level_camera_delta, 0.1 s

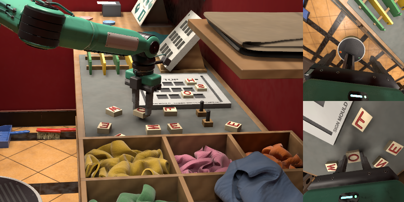R -6 592 1439, 0 100 0, 76 0 -65, 41. L -416 352 1939, 0 100 0, 64 0 -77, 110. Base. Camera 636, 1 37 93, 100 -4 0

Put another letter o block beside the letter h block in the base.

R507472518500505500490 L499500500500500500500
